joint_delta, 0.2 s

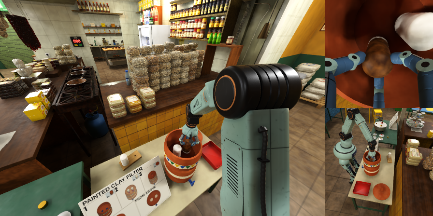R joints 20 19 114 3 41 -51, 403 -145 306, 0 0 -100, 87 48 0, 44, tips 0 -32 146, 25 14 146, -25 14 146. Torso joints 300. Base. Camera 52 177 889, 76 -31 -58, -38 -92 0

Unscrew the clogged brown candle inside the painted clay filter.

R500498503500498234485t500527489i472479482m531482482 B500500500
